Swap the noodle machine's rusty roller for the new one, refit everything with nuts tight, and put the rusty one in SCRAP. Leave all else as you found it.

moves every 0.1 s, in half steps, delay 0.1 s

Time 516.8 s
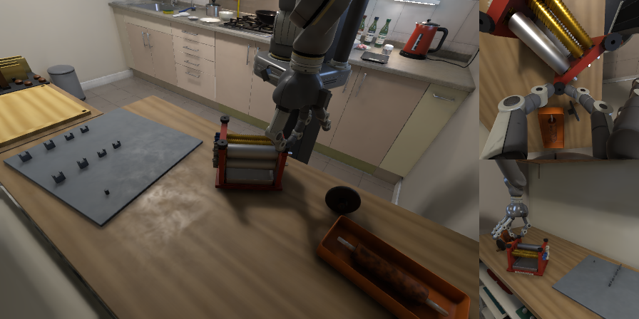C540 R533578362500600500579501561017t500479675i530627655m500520677r470626656e536451443

R502498501501592498500
R502498501500600500500
R502498501500602500500e525498498
R500498500500602500500
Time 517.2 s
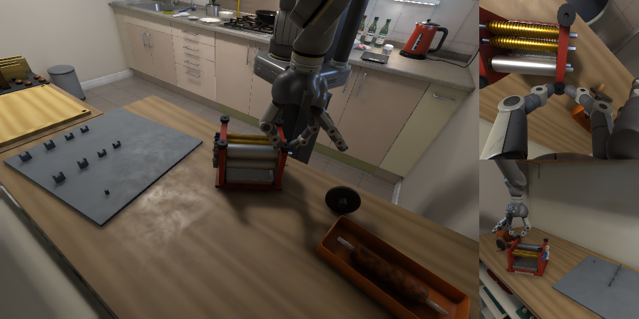C540 R533578362500600500600500492017t500479675i530627655m500520677r470626656e540451442

R500498500500602500500
R500498500498602499500
R500498500498602499500
R500498500500600500500
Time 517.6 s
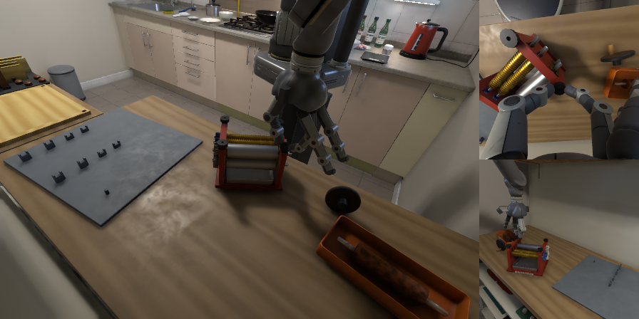C540 R533578362500600500564500423017t500479675i530627655m500520677r470626656e544450441

R500498500500602500500
R500498500500602500500e524500496
R500498500498602499500
R500498500498602499500
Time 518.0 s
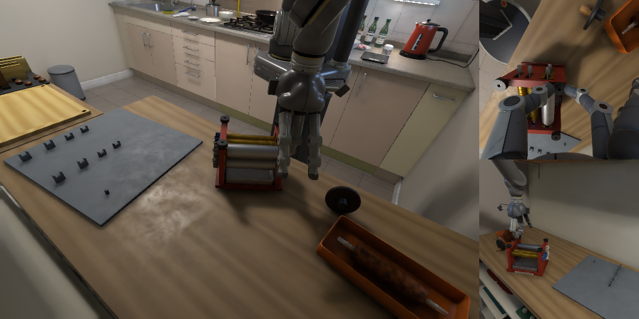C540 R534578362500600500490500400017t500479675i530627655m500520677r470626656e549451440

R500498500500602500500
R500498500500602500500
R500498500500602500500
R499498502500602500500e528504495
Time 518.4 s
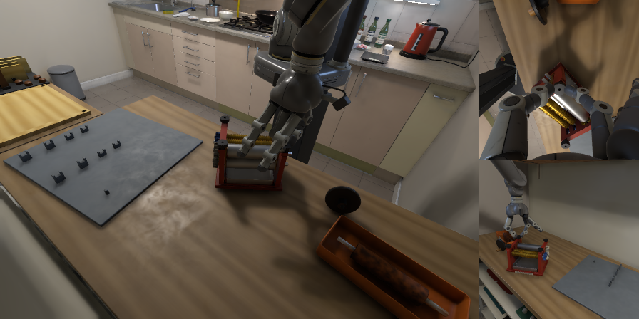C540 R534578362500600500422500438017t500479675i530627655m500520677r470626656e553451440

R499500502500600500500
R499498502499600502500
R499498502500602500500
R499500502500602500500
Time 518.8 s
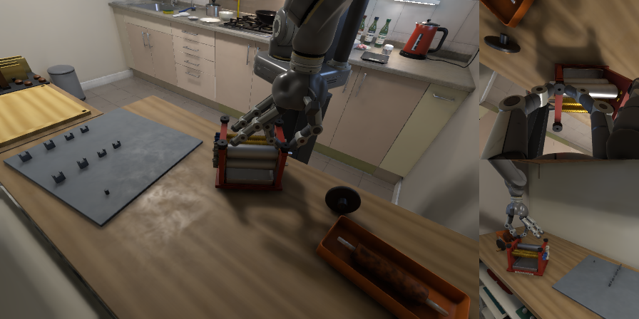C540 R534578362500600500401500512017t500479675i530627655m500520677r470626656e559452439

R499498502502602501500
R499498502502602501500
R499500502500602500500
R499500502500602500500e541512492
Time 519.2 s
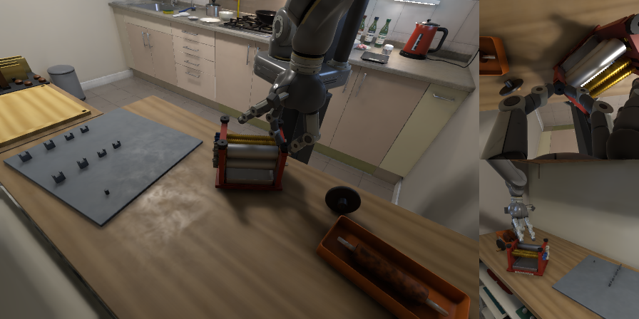C540 R534578362500600500439500579017t500479675i530627655m500520677r470626656e565453438

R499498502502602501500
R501498503502600501500
R501500503500594500500
R501500503500586500500
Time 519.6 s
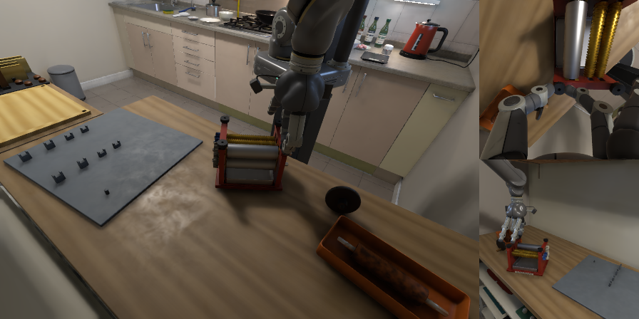C540 R533578362500600500513500599017t500479675i530627655m500520677r470626656e573456436

R501498503502566501500
R502498501502544501500
R501500503500522500500
hold
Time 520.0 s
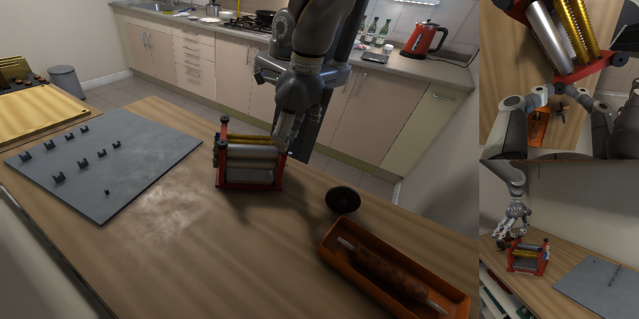C540 R533578362500600500555500583017t500479675i530627655m500520677r470626656e580459434

hold
Rt500520492m500470486
R502498501t500507498m500489497
Rt500499500m500501500
Rt500498500m500502500
Rt500497499m500503499
Rt500497499m500503499
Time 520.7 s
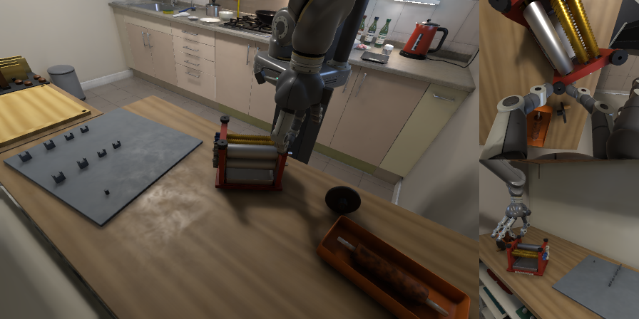C540 R534578362500600500556500583022t500476675i530627655m500522677r470626656e581460434

Rt500495500i500499501m500505500r500499500
Rt500495501m500504501r500499501
R497500501500498500500i500498502
R497500501500484500500m500502501
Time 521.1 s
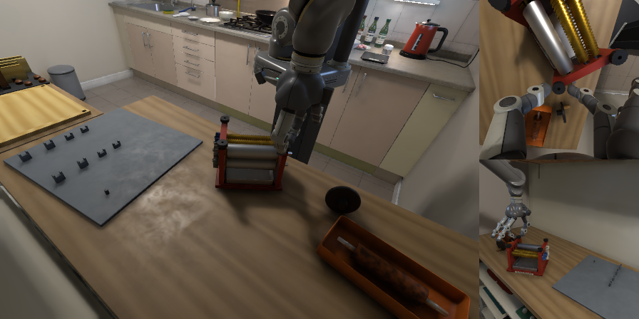C540 R534578362500600500555500583031t500472675i530626655m500527677r470625656e581460434

R500498500500468500500
R500498500500446500500
R499498502500426500500t500499500
R500498500500412500500
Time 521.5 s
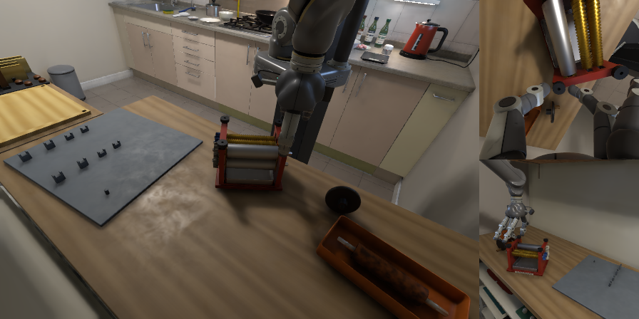C540 R534578362500600500526500597034t500471676i530625657m500528678r470625657e577458435

R500500500500404500500
R500500500500402500500
R499498502500402500500
R499498502500402500500
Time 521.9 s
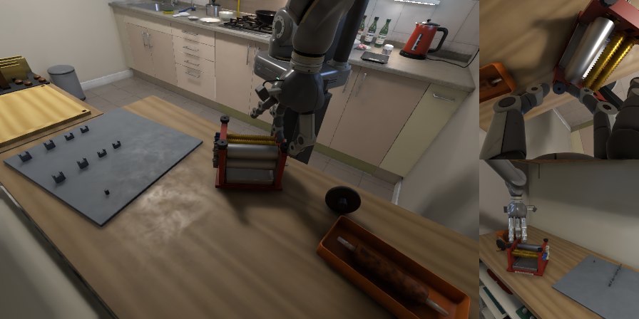C540 R534578362500600500453500588034t500470676i530625657m500528678r470625657e569454437

R500500500500402500500
R500500500500402500500
R500500500500404500500
R500500500500404500500
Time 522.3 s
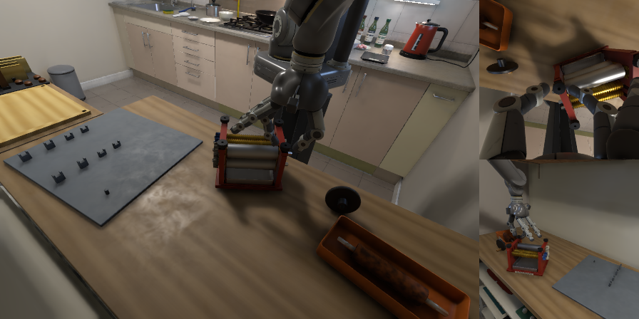C540 R534577362500600500405500531034t500470676i530625657m500528678r470625657e561452439

R500500500500402500500
R500498500500402500500
R499498502500402500500e483498503
R499500502500402500500
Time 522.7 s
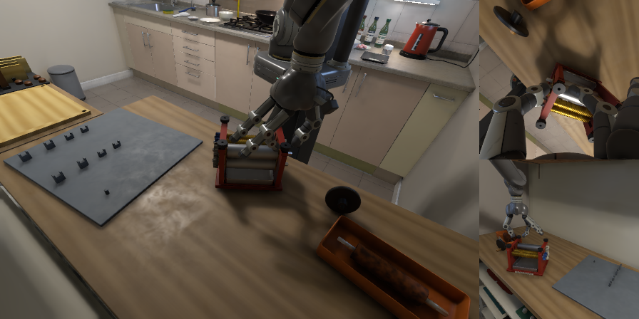C540 R534577362500600500410499457034t500470676i530625657m500528678r470625657e555451440

R500500500501404498500
R500500500500404500500
R499500502500402500500
R499500502500402500500
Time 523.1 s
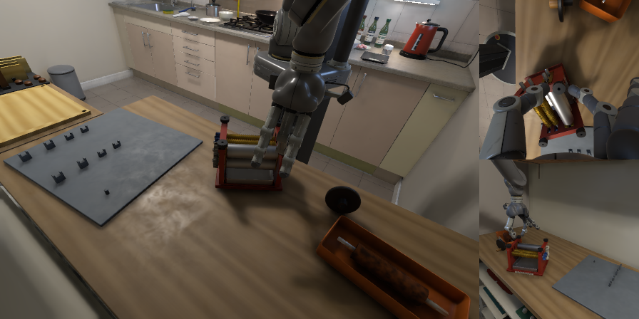C540 R534578362500600500465500406034t500470676i530625657m500528678r470625657e551450441

R500498500500402500500
R500500500500402500500
R500500500500402500500
R500500500500404500500e489500499
